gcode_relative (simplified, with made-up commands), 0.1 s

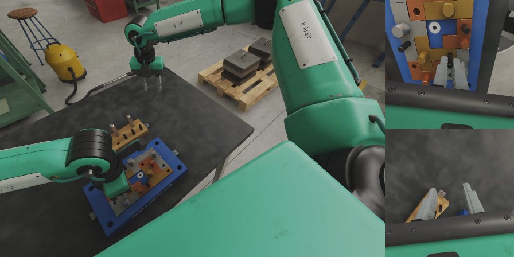R 660 -167 148, 1 1 -100, -50 -87 -1, 45. L 356 52 81, 0 0 -100, -100 0 0, 9. Base. Camera 121 -38 571, 52 -31 -79, -50 -86 0

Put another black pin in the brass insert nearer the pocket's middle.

T2 G91 G1 X0.2 Y0.2 Z-2.2 A0.0 B0.0 C0.0 S0.0
